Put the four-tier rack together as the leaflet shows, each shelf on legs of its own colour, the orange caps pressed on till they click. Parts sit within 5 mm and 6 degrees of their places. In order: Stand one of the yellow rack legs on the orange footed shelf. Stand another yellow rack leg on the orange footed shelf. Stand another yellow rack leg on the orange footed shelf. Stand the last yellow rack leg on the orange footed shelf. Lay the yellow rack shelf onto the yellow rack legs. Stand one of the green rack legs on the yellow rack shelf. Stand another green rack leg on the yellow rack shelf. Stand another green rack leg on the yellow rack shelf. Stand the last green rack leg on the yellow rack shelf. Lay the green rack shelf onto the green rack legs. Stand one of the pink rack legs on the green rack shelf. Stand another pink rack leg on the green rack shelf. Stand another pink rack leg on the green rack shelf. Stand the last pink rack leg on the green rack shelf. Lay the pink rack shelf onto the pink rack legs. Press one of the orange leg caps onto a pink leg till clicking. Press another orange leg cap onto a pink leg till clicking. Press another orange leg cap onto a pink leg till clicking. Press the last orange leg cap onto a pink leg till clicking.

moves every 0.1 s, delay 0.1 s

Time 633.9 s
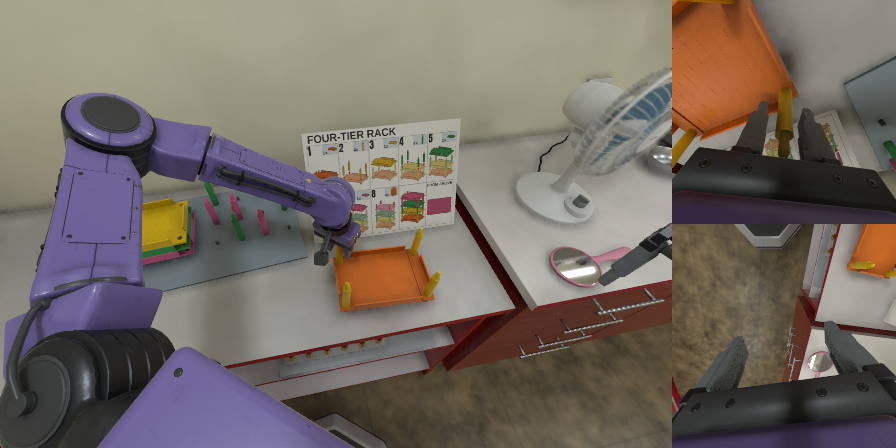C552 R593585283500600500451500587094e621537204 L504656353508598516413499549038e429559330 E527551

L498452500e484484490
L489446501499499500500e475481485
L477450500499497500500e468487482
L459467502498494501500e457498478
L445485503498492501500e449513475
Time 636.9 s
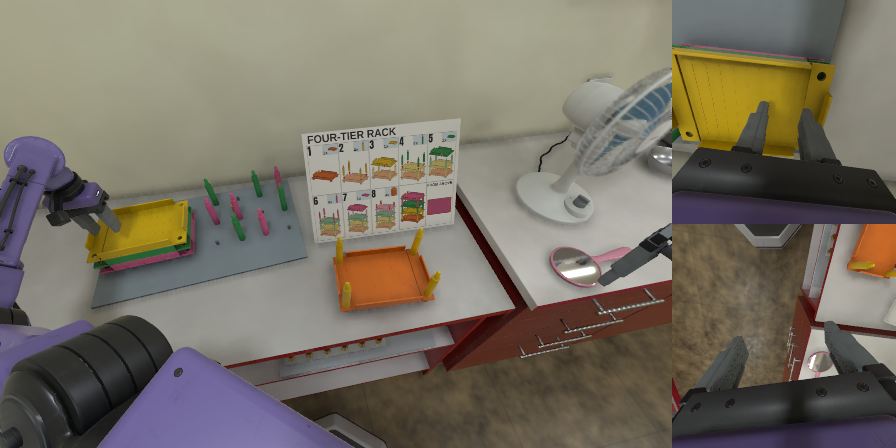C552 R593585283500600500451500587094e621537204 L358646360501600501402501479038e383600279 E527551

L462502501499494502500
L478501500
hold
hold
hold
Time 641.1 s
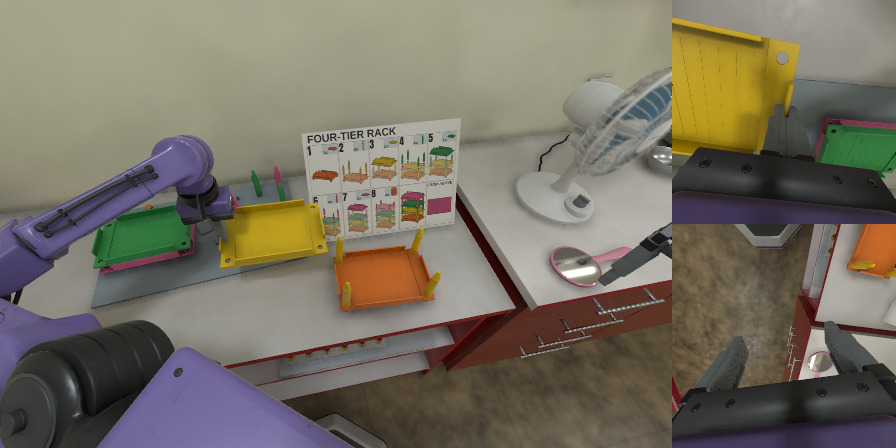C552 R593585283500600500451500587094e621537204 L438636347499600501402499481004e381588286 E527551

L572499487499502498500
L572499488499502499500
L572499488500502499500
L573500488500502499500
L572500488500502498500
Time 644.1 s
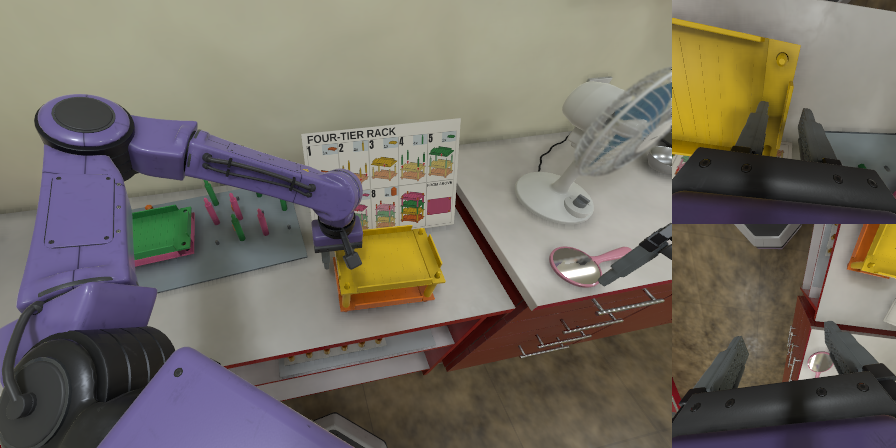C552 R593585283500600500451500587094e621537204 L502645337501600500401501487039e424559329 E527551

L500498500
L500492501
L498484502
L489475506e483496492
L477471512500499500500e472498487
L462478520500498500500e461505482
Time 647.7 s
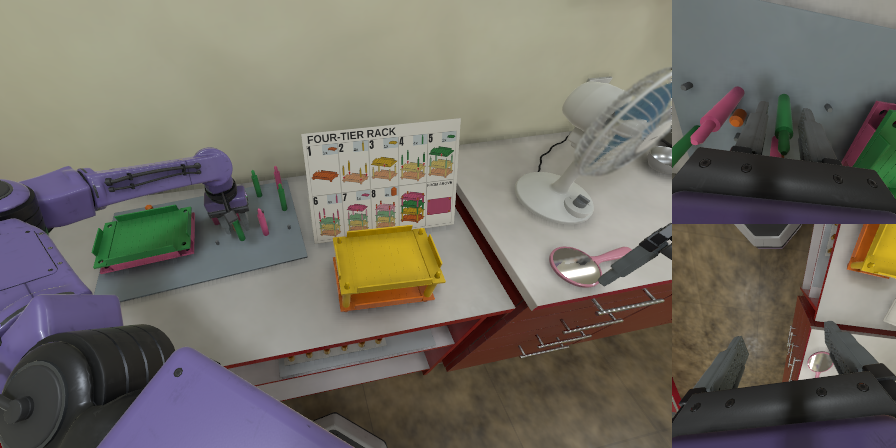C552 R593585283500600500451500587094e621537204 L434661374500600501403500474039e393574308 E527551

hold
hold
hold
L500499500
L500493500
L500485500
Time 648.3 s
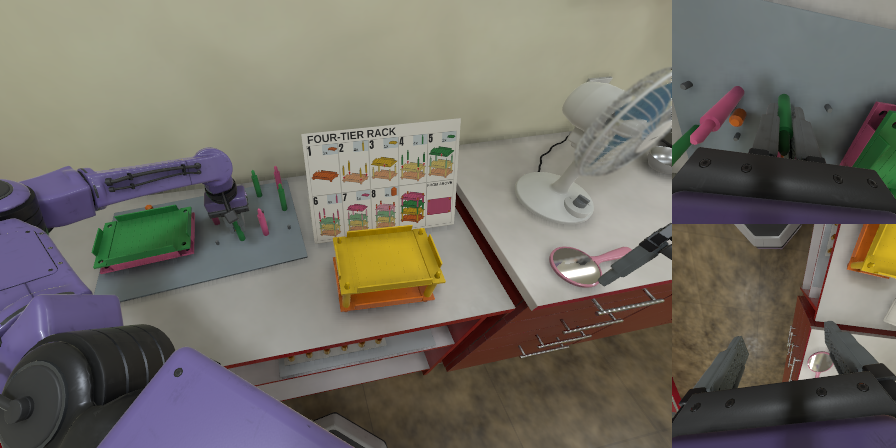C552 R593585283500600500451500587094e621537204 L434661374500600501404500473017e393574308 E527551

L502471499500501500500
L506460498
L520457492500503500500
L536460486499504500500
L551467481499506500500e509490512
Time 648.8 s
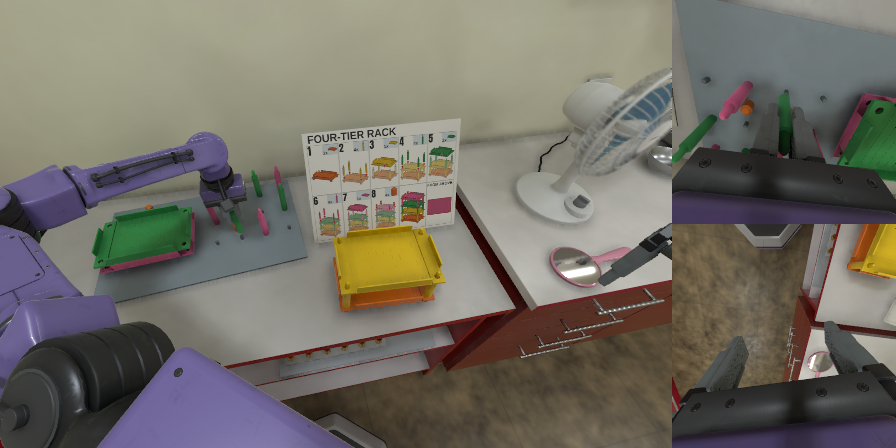C552 R593585283500600500451500587094e621537204 L437649373500600501403501474017e391574305 E527551

L559474478499507500500
L563479477499508500500
L563480477500508500500
L563480476500508500500
L563480476500508500500
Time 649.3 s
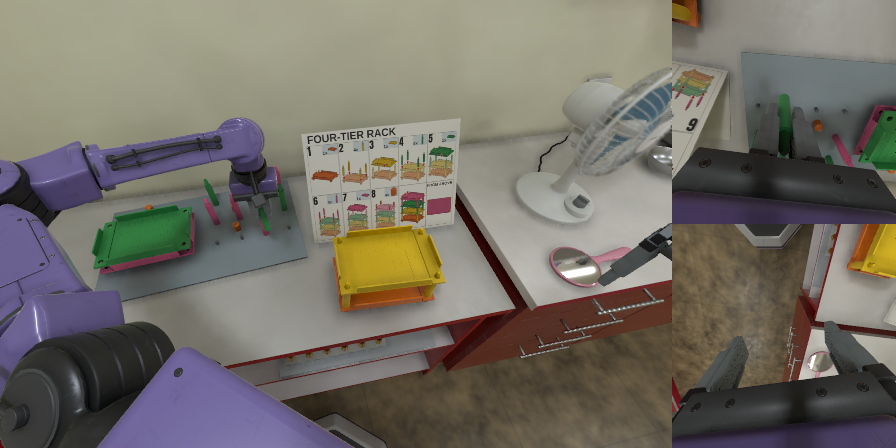C552 R593585283500600500451500587094e621537204 L460638365500600500401500484017e397568312 E527551

L563480476500508499500e534478523
L563481476500508499500
L563482476499508499500
L563483477500508499500
L564487476500507499500e550480518
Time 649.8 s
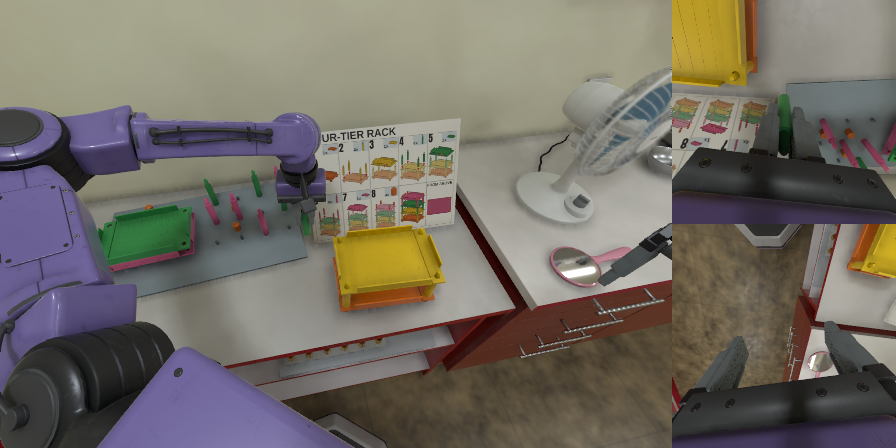C552 R593585283500600500451500587094e621537204 L487629355499600501400499496017e412557322 E527551

L565491476500508499500e554485517
L566496475500508500500e557489515
L566498476500508499500e560492512
L566499476500508499500e560494508
L566498476500508499500e561497504
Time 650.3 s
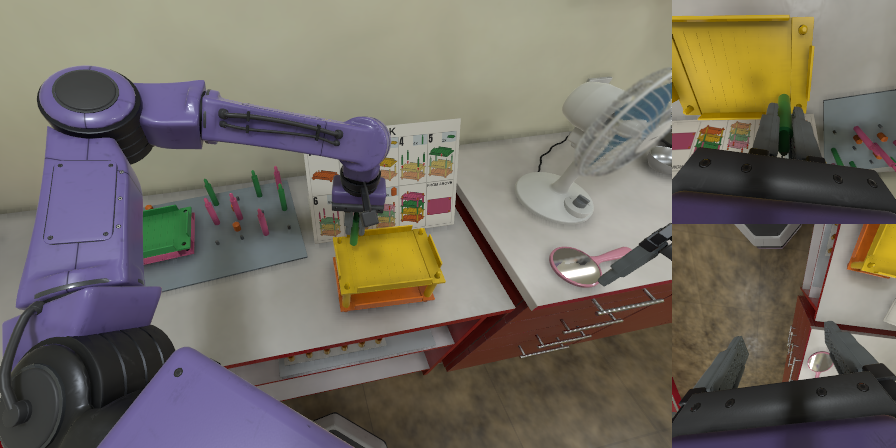C552 R593585283500600500451500587094e621537204 L514626344499600501400499507017e435550329 E527551

L567498476500508499500e562499500
L566499476500508499500e562502497
L565499476500508499500e560504493
L562499477500508499500e557506490
L550499482500506499500e546508490
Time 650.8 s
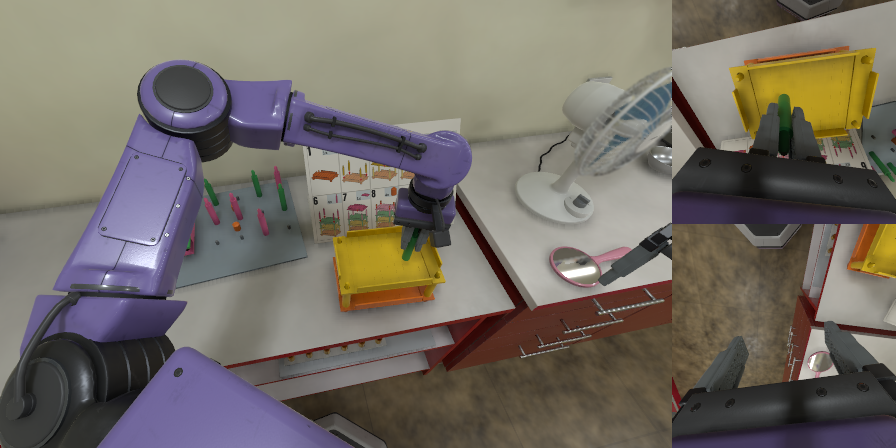C552 R593585283500600500451500587094e621537204 L542625334499600500402499519017e462550329 E527551

L537499487500504499500e532506491
L520499494
hold
L502500500500501499500
hold
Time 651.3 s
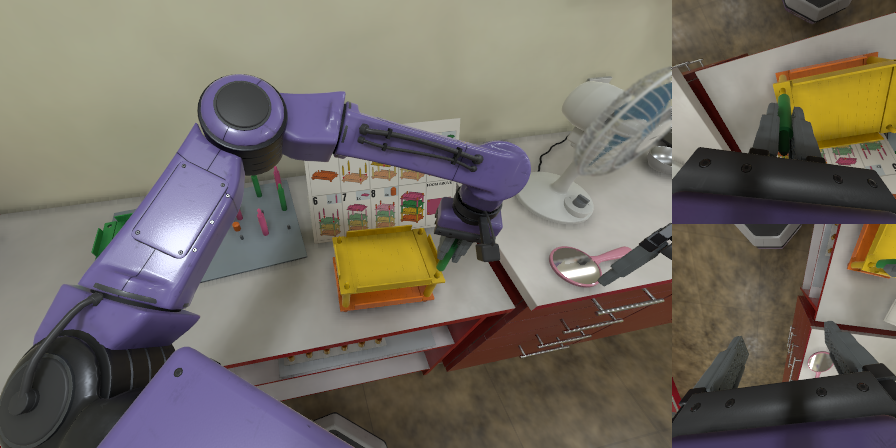C552 R593585283500600500451500587094e621537204 L557625329499600500403499525017e475552326 E527551

hold
hold
L501505500
L501511500
L500517500
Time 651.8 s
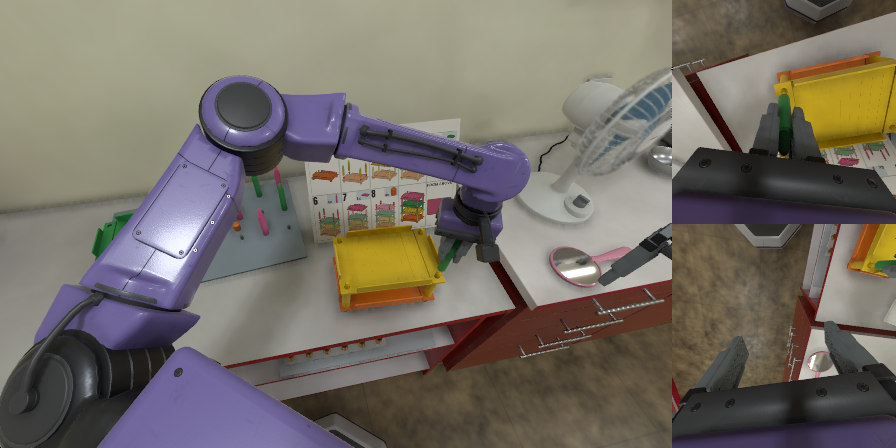C552 R593585283500600500451500587094e621537204 L557626329500600500403500526017e475552326 E527551

L500520501
L500520501
L500518500
L500512500
hold
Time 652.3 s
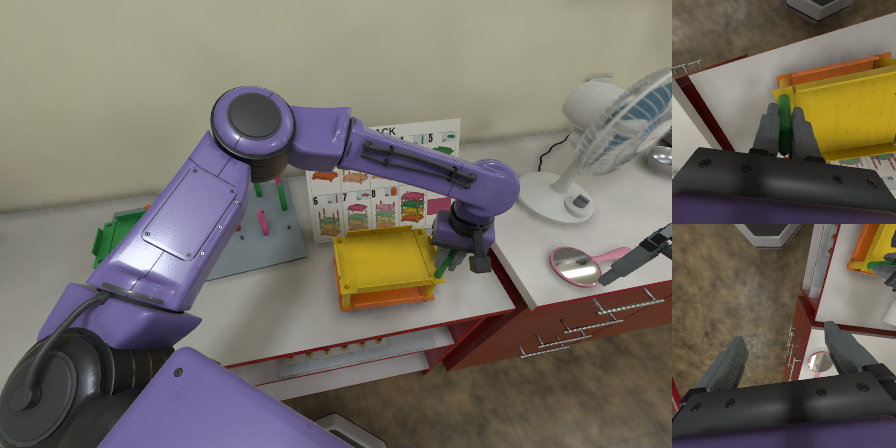C552 R593585283500600500451500587094e621537204 L558634329500600500403500525017e477555326 E527551

hold
hold
hold
L500502500500500500521
hold
hold
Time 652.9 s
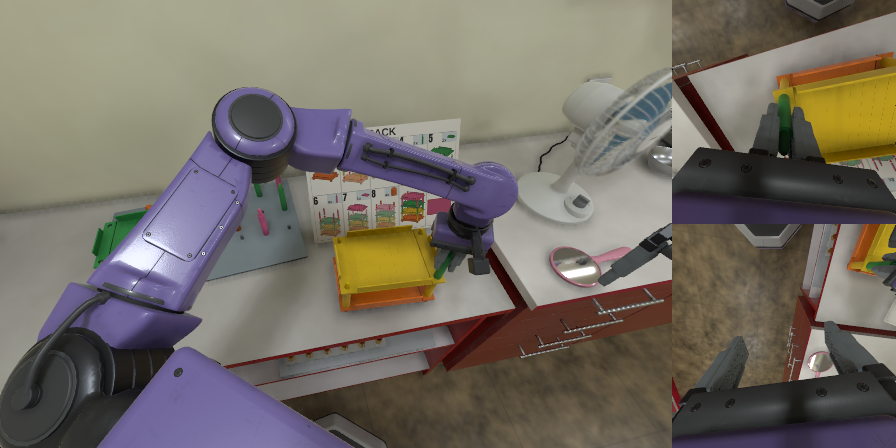C552 R593585283500600500451500587094e621537204 L558634329500600501403500526029e477556326 E527551

hold
L499498500
L500491500e498500501
L500480500
L500463500
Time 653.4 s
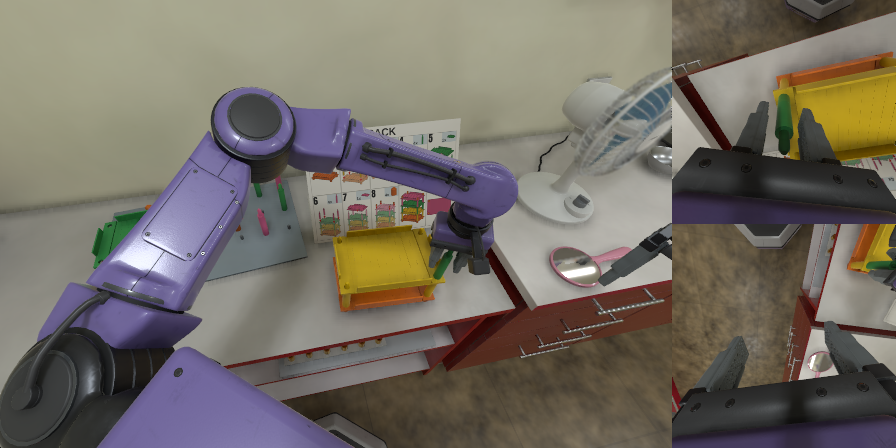C552 R593585283500600500451500587094e621537204 L557633329500600501403500526038e477556327 E527551

L498448501e492476494
L491442507500498500500e485473495
L480446514501497500500e477476498
L465464526501495500500e466482503
L453482535502494500500e456491508
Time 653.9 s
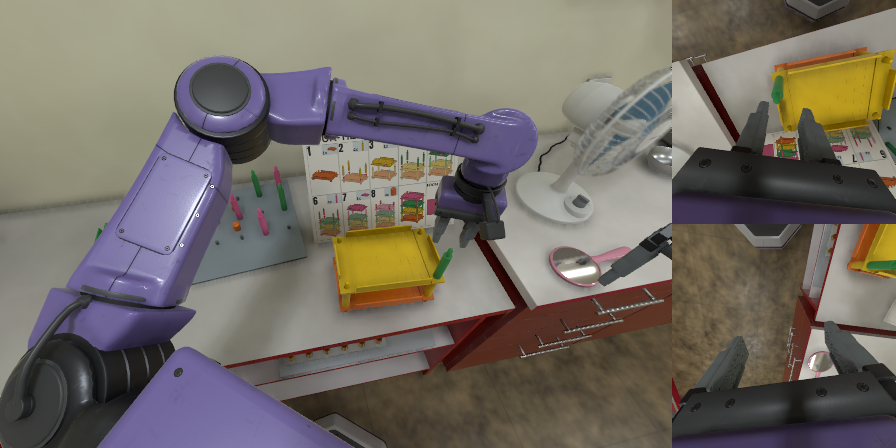C552 R593585283500600500451500587094e621537204 L554613332501600501403500523038e471547325 E527551

L445495542502493501500e451497509
L443501544502493501500e450501508
L442503544502493501500e451504506
L442503543502493501500e452506504
L442502543502493501500e453507501
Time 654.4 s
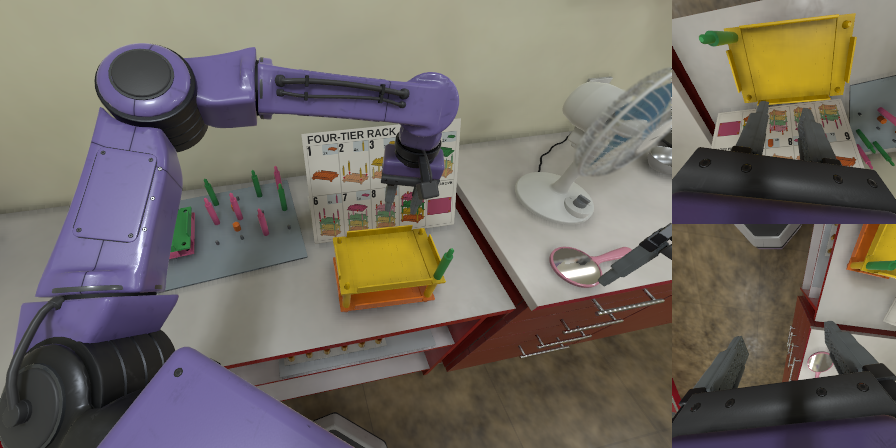C552 R593585283500600500451500587094e621537204 L531610349500600504401500514038e452545328 E527551

L442502543502493501500e456508499
L442502543503492500500e458510497
L442503543503492500500e461511496
L442503543503493501500e464511495
L443502543503493501500e468512495
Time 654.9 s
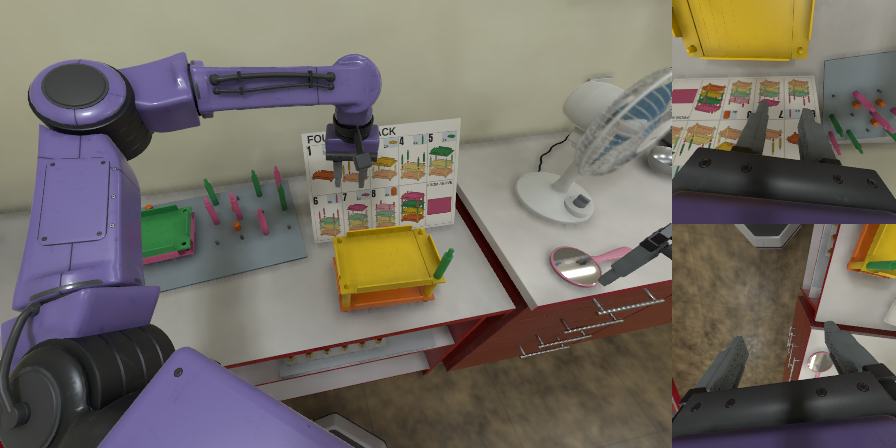C552 R593585283500600500451500587094e621537204 L506611368500600508400500503038e433549328 E527551

L443502543503493501500e471512494
L443502543503492500500e474512494
L443503543502492500500e478512495
L443505543502493500500e482512496
L445514541502493501500e485514497
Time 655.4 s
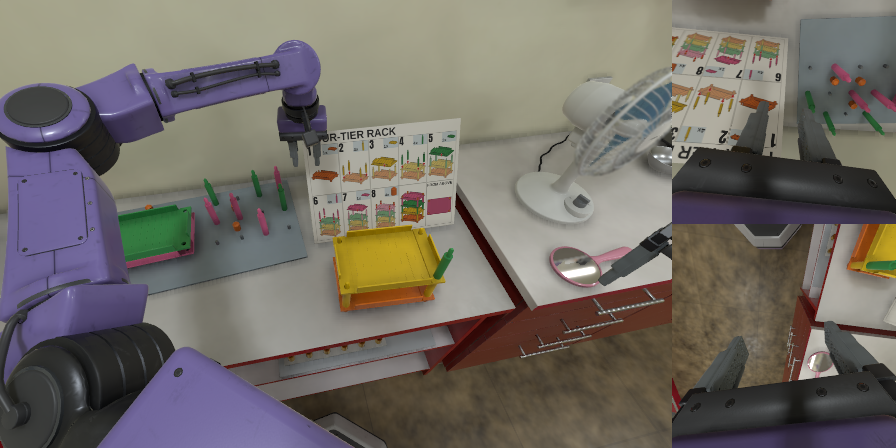C552 R593585283500600500451500587094e621537204 L482612386499599511400500492038e420554325 E527551

L447524540503493501500
L450533538503494501500
L452539536503494500500
L453541536503494500500
L453541535503494500500
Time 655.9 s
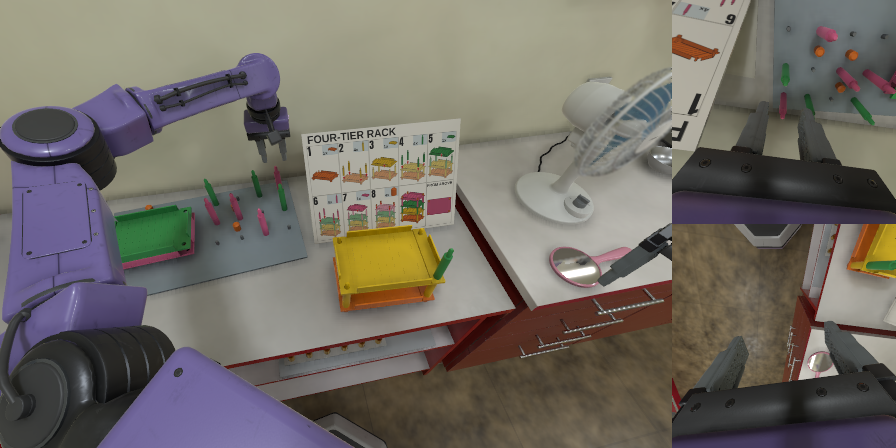C552 R593585283500600500451500587094e621537204 L460624402497599514402500482038e416560325 E527551

L454540535503494500500e507522508
L457539533503495500500
L466532527502496500500
L475523519502497501500
L487512511
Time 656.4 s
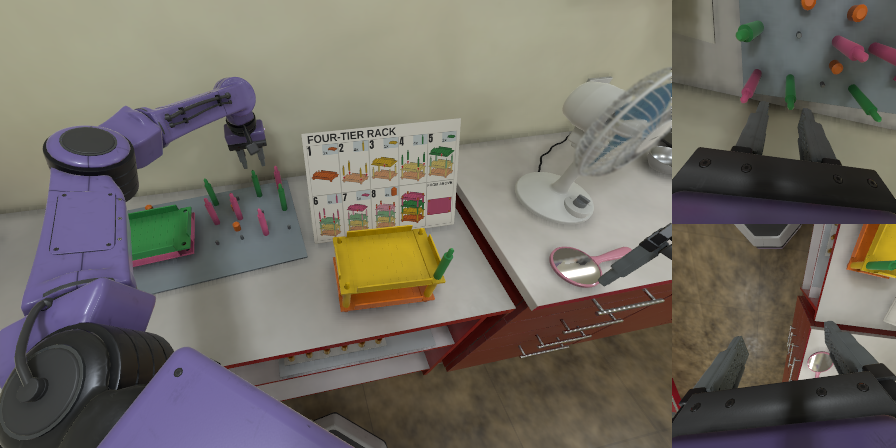C552 R593585283500600500451500587094e621537204 L442640416496599516403500475038e419569328 E527551

hold
hold
hold
hold
hold
L500506500
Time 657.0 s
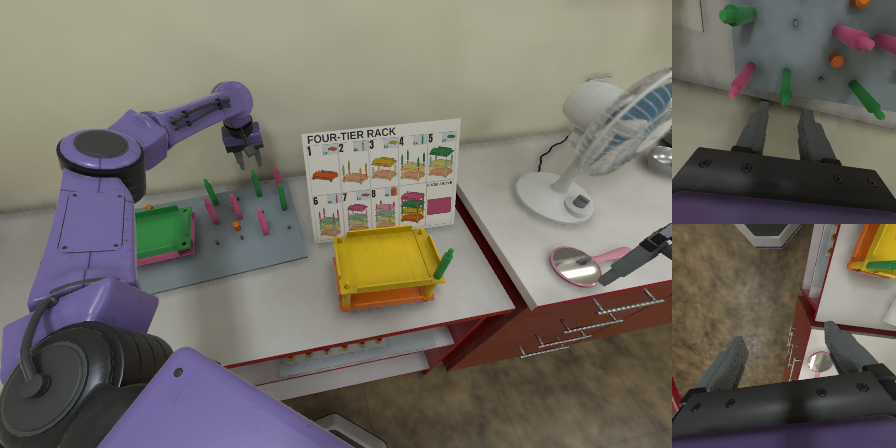C552 R593585283500600500451500587094e621537204 L439642418495598517403500474038e421571329 E527551

L500514500
L500528500500499499500
L500538500
L500542500
L500537500
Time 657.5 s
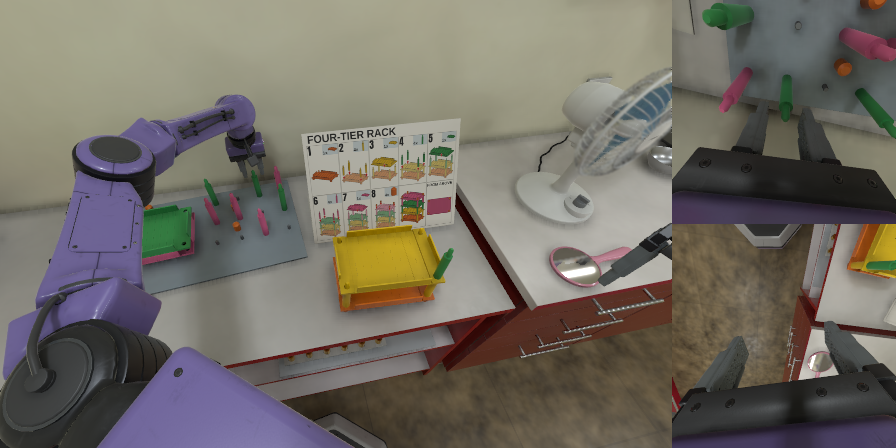C552 R593585283500600500451500587094e621537204 L439652418496599517404500473038e422574330 E527551

L500527500
L500518500
L500509500
hold
L500501500
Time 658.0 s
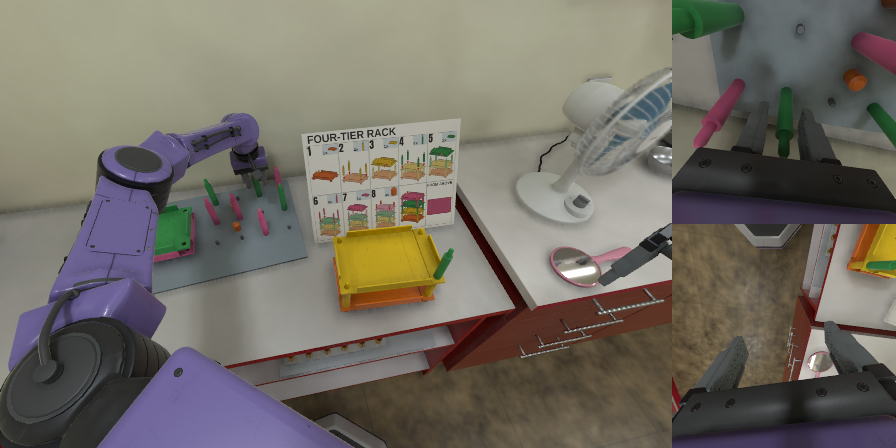C552 R593585283500600500451500587094e621537204 L439661418496598517404500473038e426579331 E527551

L500500500500500500462
hold
hold
hold
L500499500
L500494500
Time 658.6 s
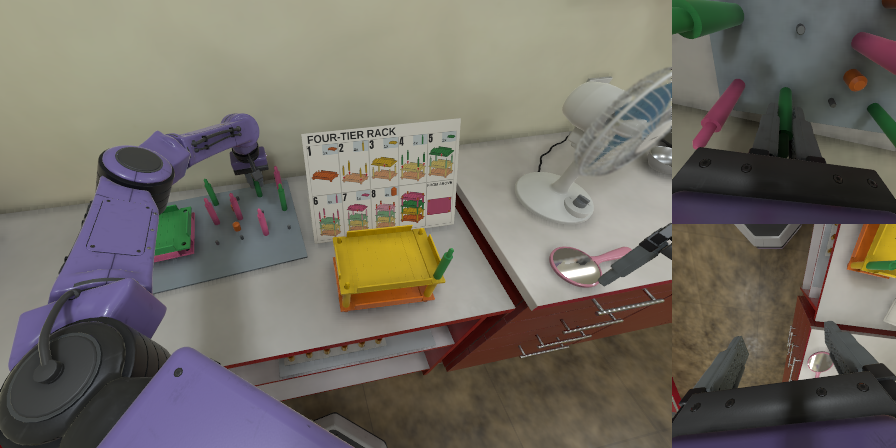C552 R593585283500600500451500587094e621537204 L439661418496598517404500473017e426579331 E527551

L500486500e494496498
L501472499
L503461498500501500500
L511451494500502500500
L521446489500503500500
